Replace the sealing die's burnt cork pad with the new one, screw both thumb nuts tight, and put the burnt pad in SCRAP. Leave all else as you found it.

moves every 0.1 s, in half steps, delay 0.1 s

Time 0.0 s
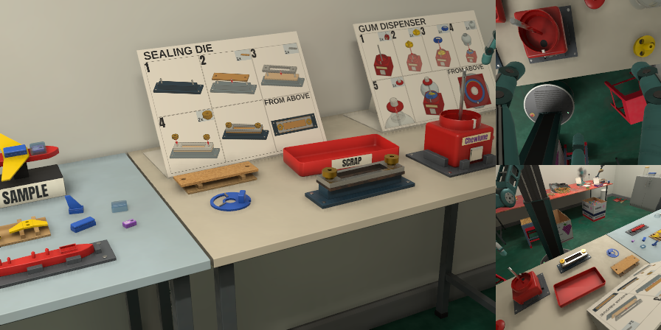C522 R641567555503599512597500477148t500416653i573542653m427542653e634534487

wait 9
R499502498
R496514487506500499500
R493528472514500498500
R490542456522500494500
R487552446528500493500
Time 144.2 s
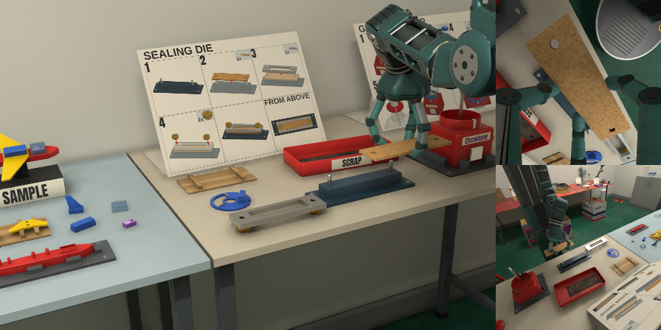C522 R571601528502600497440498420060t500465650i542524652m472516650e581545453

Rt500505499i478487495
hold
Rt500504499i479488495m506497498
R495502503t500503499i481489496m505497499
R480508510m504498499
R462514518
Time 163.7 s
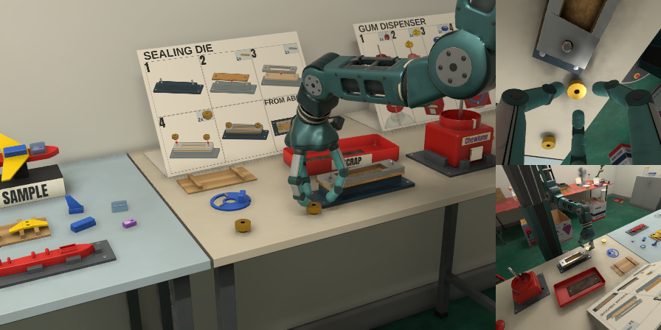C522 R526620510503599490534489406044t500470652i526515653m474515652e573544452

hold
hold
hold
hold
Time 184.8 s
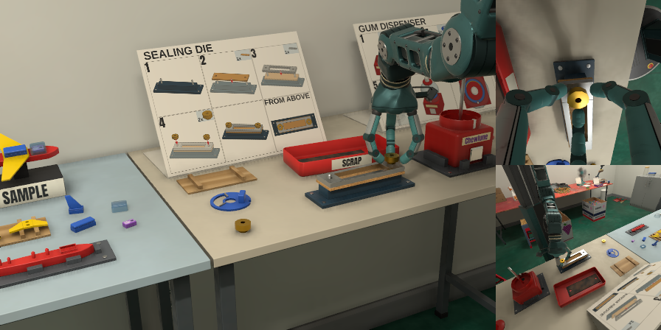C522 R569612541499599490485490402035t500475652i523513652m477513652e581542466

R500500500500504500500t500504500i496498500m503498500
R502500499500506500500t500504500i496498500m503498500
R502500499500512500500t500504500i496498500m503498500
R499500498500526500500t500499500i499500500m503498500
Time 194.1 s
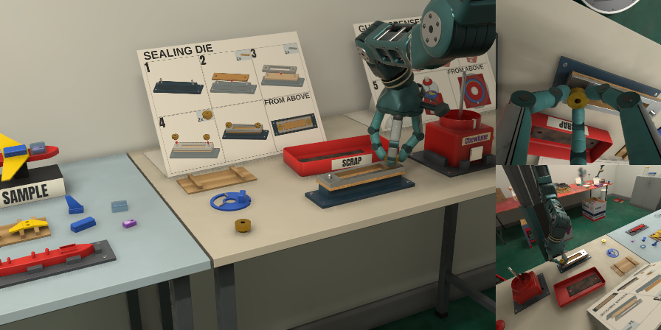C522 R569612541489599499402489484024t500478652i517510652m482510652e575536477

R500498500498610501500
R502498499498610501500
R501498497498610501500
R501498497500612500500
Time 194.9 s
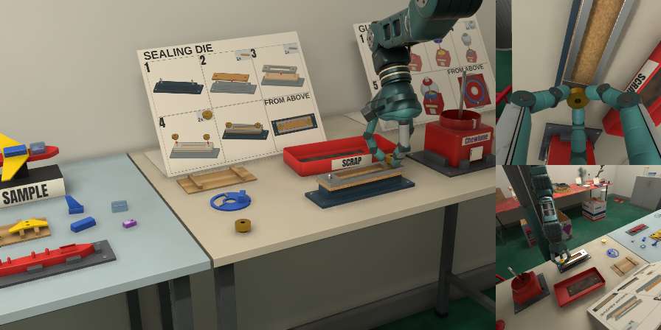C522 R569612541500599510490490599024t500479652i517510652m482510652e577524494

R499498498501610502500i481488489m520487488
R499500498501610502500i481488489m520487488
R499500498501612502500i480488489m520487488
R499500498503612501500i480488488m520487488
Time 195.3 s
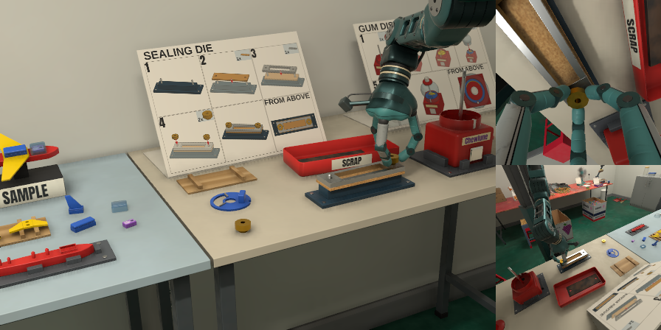C522 R569612541508599507565490575024t500479652i517510652m483510652e582529489

R499500498503612501500i480488488m520487488
R499500498503612501500i480487488m519487488
R497500499502612499500i480487488m519487488
R497500499502612499500i480487488m519487488
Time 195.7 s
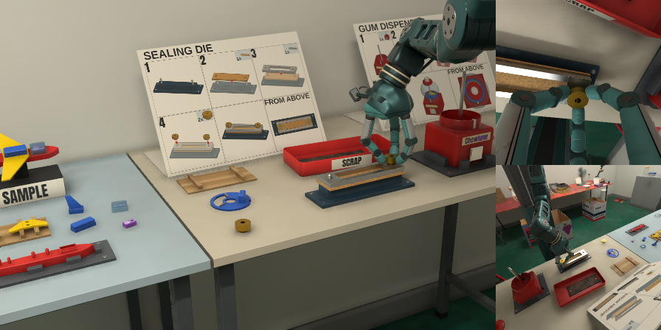C522 R570612541511599499599489503024t500479652i517510652m483510652e584536478

R499500498503612501500i480487488m519487488
R499498498504608500500i480487488m519487488
R498498501504588498500i480487488m519487488
R498498501502564499500i480487488m519487488
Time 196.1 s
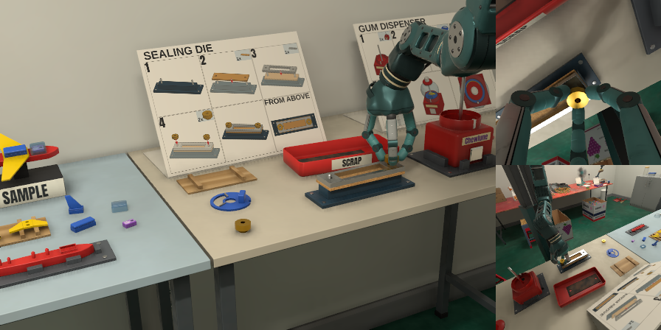C522 R570612541507599491571489430024t500478652i517510652m483510652e584541469

R498498501502536499500i480487488m519487488
Ri480487488m519487488
R498498501504502498500i480487488m519487488
Ri480487488m519487488
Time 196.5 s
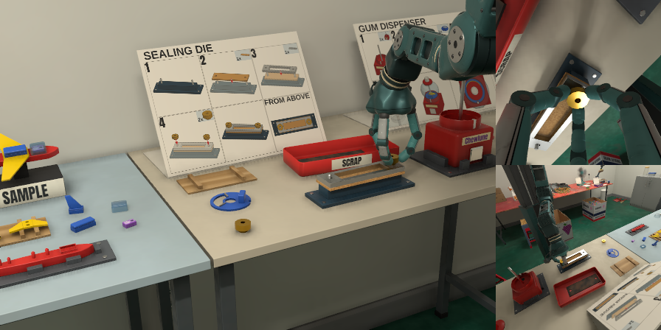C522 R570612541504599490546489412024t500479652i517510652m483510652e583541467

Ri481487488m519486488
Rt500513494i485490492m514490492
R498498501500496500500t500505499i495496498m505496498
R498498501500490500500t500499500i501500500m499500500
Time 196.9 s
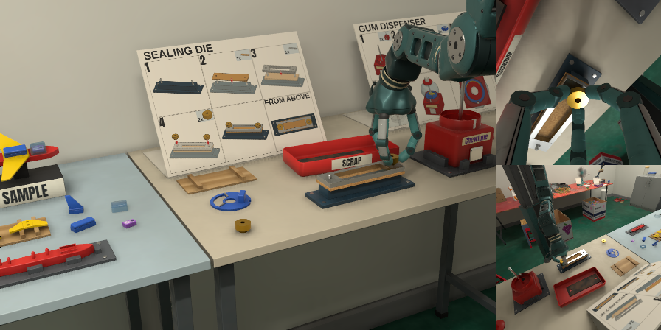C522 R570612541505599490546489412024t500478652i517510652m483510652e583542466

R498498501502480499500t500499500m499501500
R497498499502466499500t500498499i501501499m499501499
R499500498500436500500t500498499i501501499m498501499
R500500500500406500500t500495500i505503499m495503500
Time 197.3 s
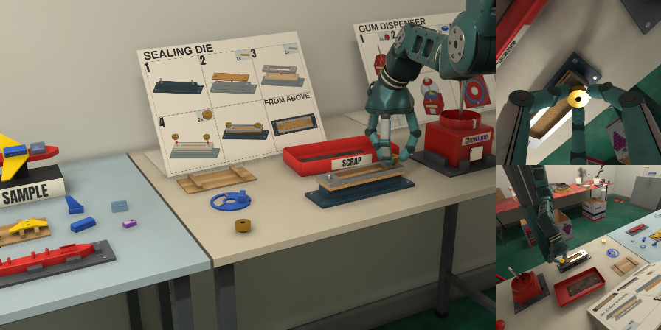C522 R569612541507599492563489423029t500476652i520512653m482511652e583541467

R501500502501394502500i505503500m495503501
R499500503501390502500
R500500500500390500500i502501500m497501500
R499498498500390500500
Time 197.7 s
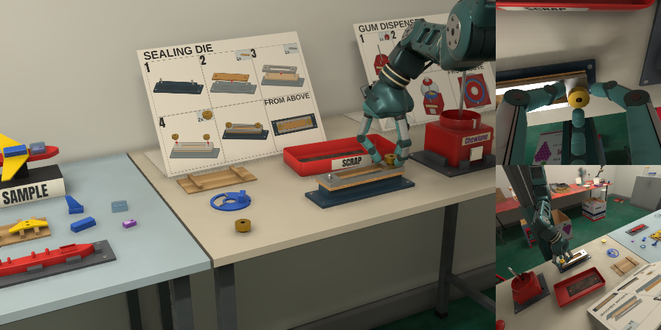C522 R569612541511599499599489490039t500472652i525514652m477513652e584538474

R499498498498390501500m499501500
R500500500498390501500
R500500500499390498500
R502500499499390498500
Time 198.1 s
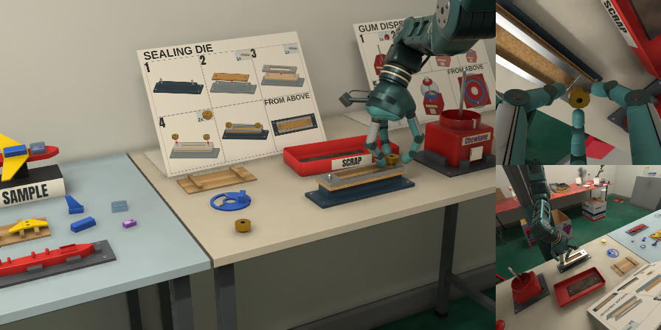C522 R569612541508599507575490565040t500472652i525514652m475514652e583532485

R502498499500390500500
R500498500500392500500
R500500500500390500500
R500500500499390498500
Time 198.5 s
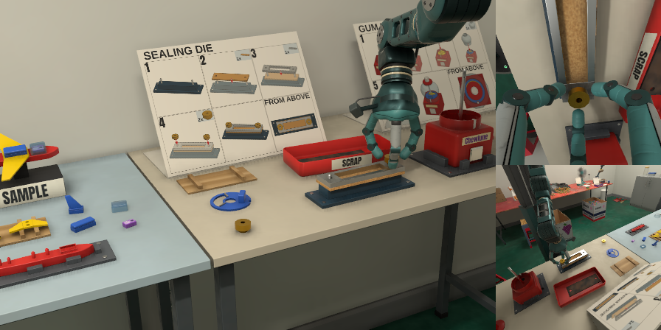C522 R570612541500599511504489599040t500472652i525514652m475514652e579526492

R500500500499390498500
R498500501500392500500
R500500500500392500500
R501498502499390498500
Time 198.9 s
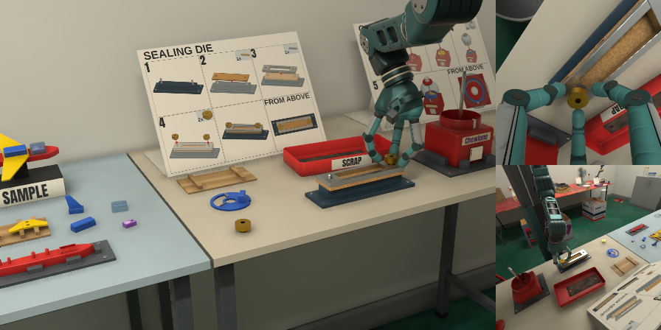C522 R569612541492599508431489572040t500472652i525514652m475514652e575527491

R500500500501390497500
R500500500502390499500
R499500498500390500500
R500500500500390500500
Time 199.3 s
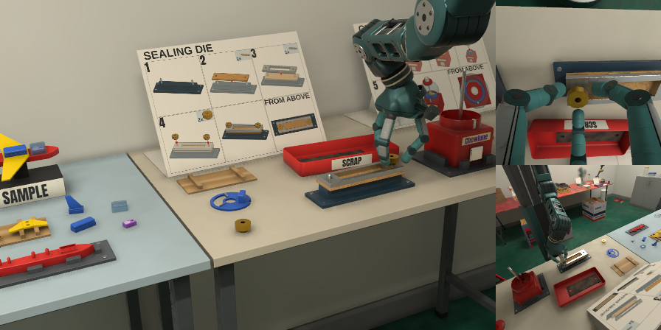C522 R569612541489599500401489498040t500472652i525514652m475514652e575533481

R500502500500392500500
R500500500501392502500
R498500501503390501500
R500500500503394501500
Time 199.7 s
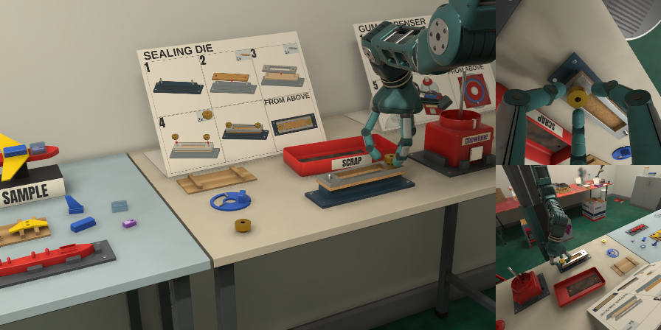C522 R569612541493599492433489427040t500472652i525514652m475514652e577539472

R500500500502412499500
R500500500502436499500
R500500500500466500500
R500500500501488502500
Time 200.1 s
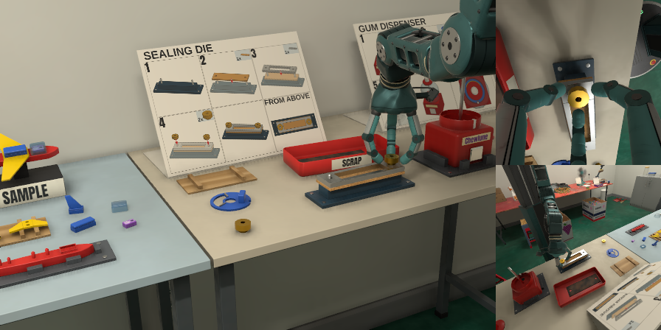C522 R569612541499599490484490402040t500472652i525514652m475514652e580541466

hold
hold
Rt500502500i498499500m502499500
R501500497497502499500t500504500i496498500m504498500
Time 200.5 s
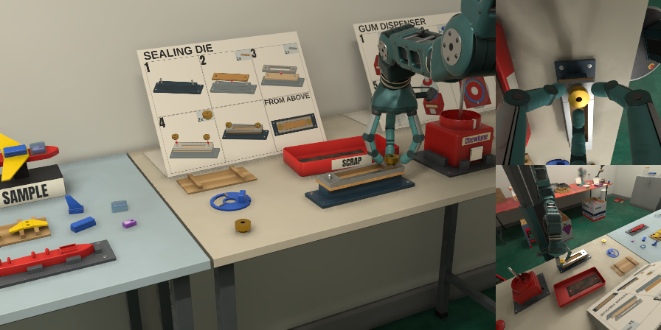C522 R569612541498600491486490401040t500472652i525514652m475514652e581542466

Rt500504500
R500500500500502500500t500504500i496498500m504498500
Rt500504500i496498500m504498500
R500500500500506500500t500504500i496498500m504498500
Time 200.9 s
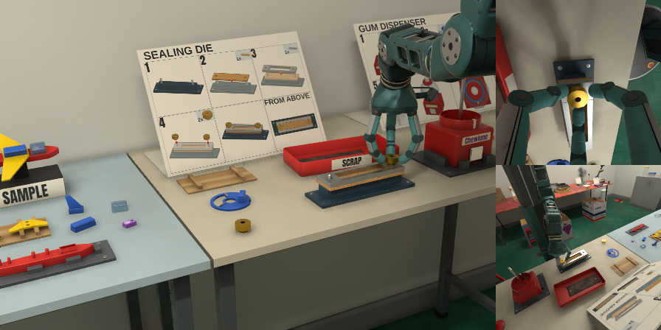C522 R569612541498599490485490402031t500476652i521512652m479512652e581542466

R500500500500514500500t500499500i496498500m504498500
R502500499500526500500i501500500m502499500
R502500499500558500500t500512495i486492493m514492493
R500500500500590500500t500524489i474485483m527485482
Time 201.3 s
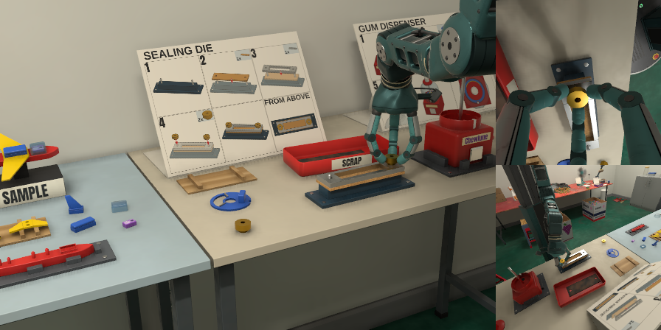C522 R570612541496599490469489405028t500476652i519511652m482511653e580541466

R501500502500606500500t500525488i473484482m529483480
R502500499500610500500t500527485i471483479m531482477
R502500499499612498500t500529483i468482475m534481473
R502500499499612498500t500530482i467481473m535480471
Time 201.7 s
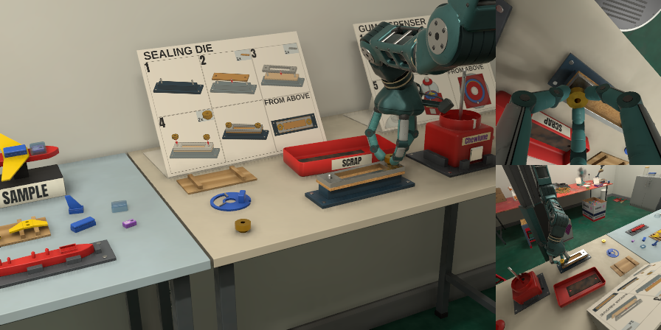C522 R569612541490599496412489454022t500479652i516509651m483510652e577539472

R502498499498610501500
R502498499498610501500
R501498497498610501500
R501498497500610500500
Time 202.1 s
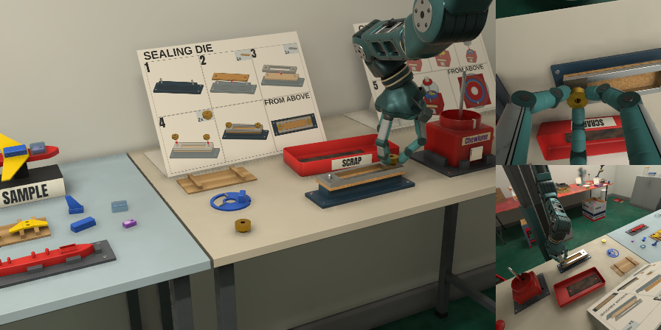C522 R569612541490599504406490532022t500480651i516509651m483510652e574532483

R501498497498610501500
R501498497499610503500
R501498497499610503500
R501498497499610503500
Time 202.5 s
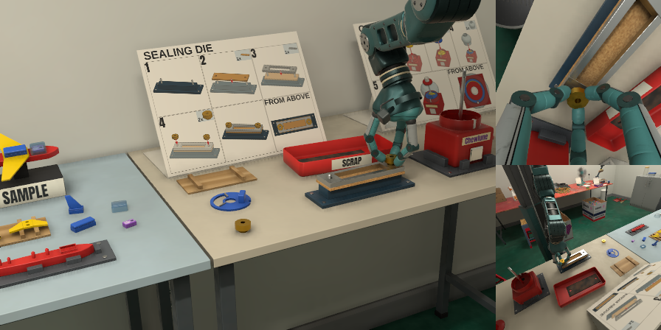C522 R569612541496599510459489590022t500480651i516509651m483510652e575526492

R499498498501612502500
R499498498501612502500
R499498498501612502500
R499500498501610502500
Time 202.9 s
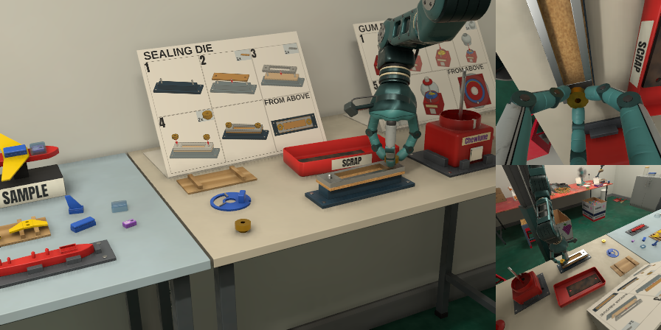C522 R569612541505599509538489592022t500480651i516509651m483510652e580526492

R499500498501610502500
R499498498504608503500
R498498496504590503500
R498498496501570502500i466482473m535481472
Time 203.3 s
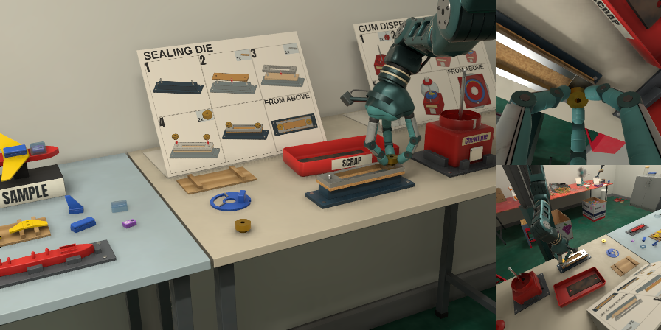C522 R570613541510599503592489539022t500480651i516509651m483510651e584532484

R499498498501560502500i466482473
R499498498503558501500i466482473
R498498496503558501500i466482473m535481472
R497498499502560499500i466482473m535481472
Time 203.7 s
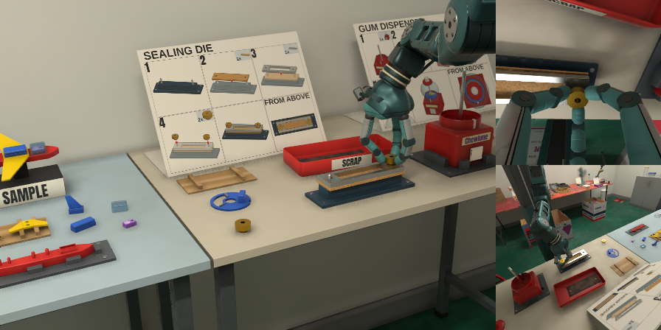C522 R570613541510599499599490496022t500480651i516509651m483510651e585536478

R497498499502560499500i466482473m535481472
R497498499503556501500i466482473m535481472
R499500498500488500500i466482473m535481472
Ri466482474m535481473
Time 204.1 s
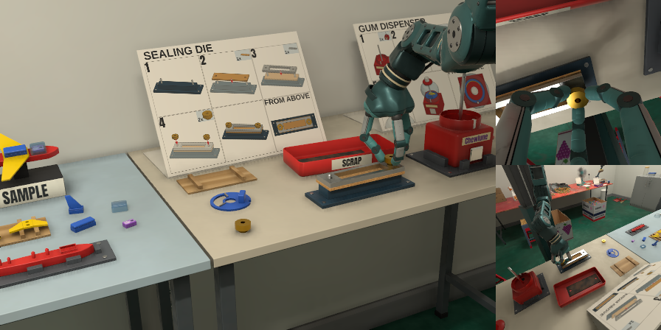C522 R570613541509599495592490462022t500480651i516509651m484510651e585539473

Ri466482474m535481473
Ri466482474m535481473
Ri466482473m535481472
Rt500521489i474487484m526486483
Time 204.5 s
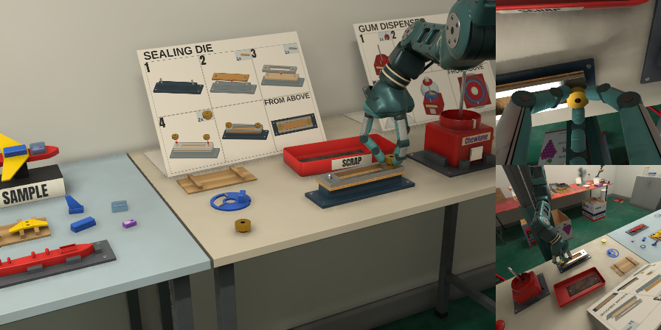C522 R570613541510599496596489476022t500480651i516509651m483510651e585538475

R499498498t500507497i492496496m508495496
Rt500499500i500500501m499500500
R499498498502498499500t500499500i501500500
R497498499502496499500t500499500i501501500m499501500
R497498499503496501500t500499500i501501499m498501500
R498498501503494501500t500495500i504502499m494503500
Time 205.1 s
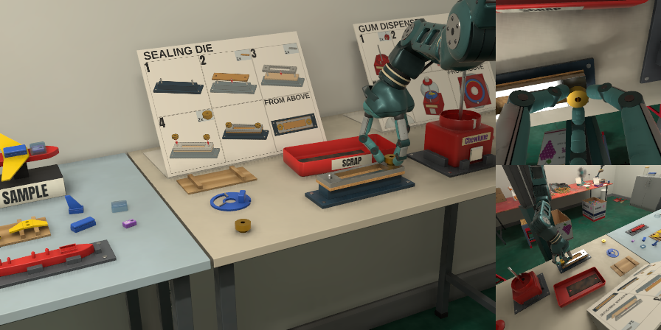C522 R570612541511599497597489476027t500477652i519511652m482511652e584538474

R498498501502486499500t500495500i505503500
R498498501500472500500i505503500
R500500500500442500500i503502501
R502500499500414500500
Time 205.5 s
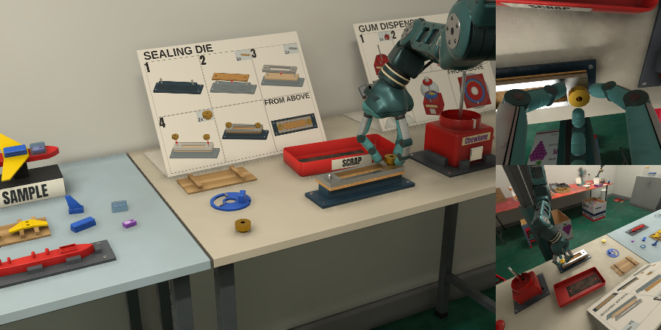C522 R569612541511599499599489488038t500472652i523514652m477513652e584538475

R500500500500400500500
R500498500500398500500
R500498500498400501500m499500500
R500500500498400501500
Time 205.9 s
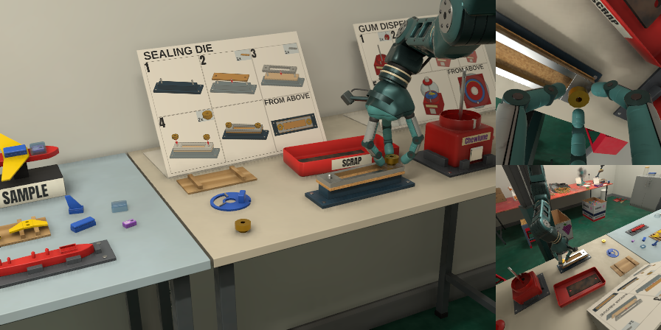C522 R569612541509599507584489553040t500472652i525514652m476514652e583533484

R500500500500400500500
R500498500500398500500
R500498500499398498500
R500500500499400498500
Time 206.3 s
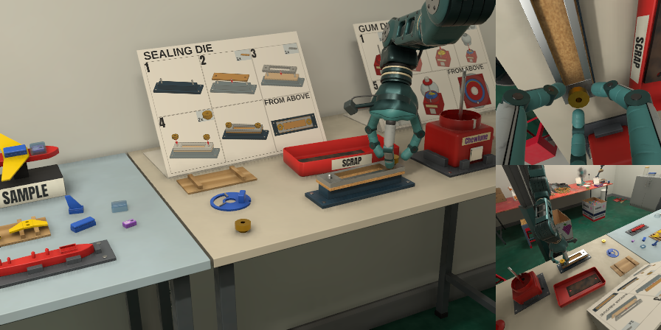C522 R570612541502599511526489596040t500472652i525514652m475514652e580527491

R499500498500400500500
R500500500500398500500
R500500500499400498500
R500500500499400498500
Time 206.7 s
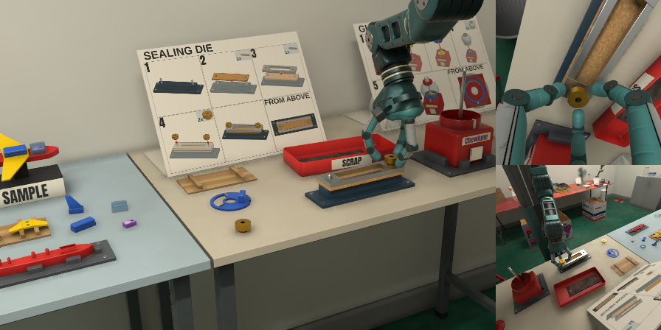C522 R570612541494599509453489588040t500472652i525514652m475514652e576526492

R500500500500400500500
R500500500500398500500
R500500500502398499500
R500500500502400499500
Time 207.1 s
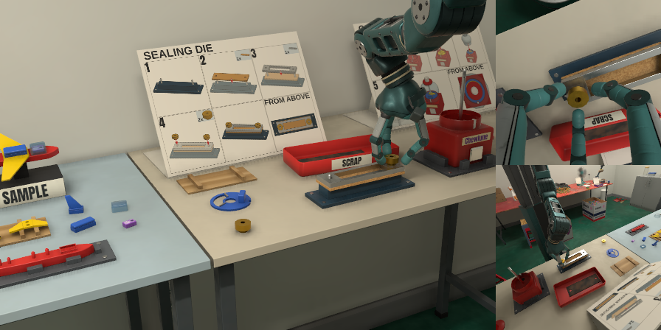C522 R570612541490599503406489532040t500472652i525514652m475514652e574531485

R499500498500400500500
R500500500500404500500
R500500500502420499500
R500500500502440499500
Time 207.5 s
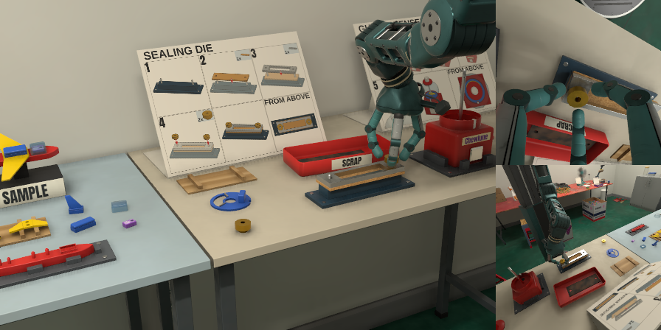C522 R569612541490599495409489461040t500472652i525514652m475514652e576537475

R500500500500468500500
hold
hold
R499496498t500498500i501500500m499501500
